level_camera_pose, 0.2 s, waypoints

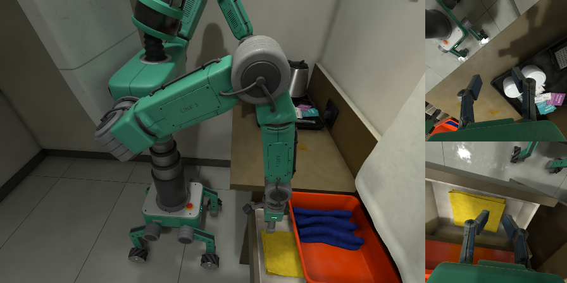R 189 687 369, 5 100 -1, 9 0 100, 29. L 157 473 948, 0 100 0, 49 0 87, 58. Base. Camera 1400, 0 64 77, 100 1 0
R547672342505600499509500600029 L539618487500600500549500587058 B500500500

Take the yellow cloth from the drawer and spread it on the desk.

R548679342505600499509500600029
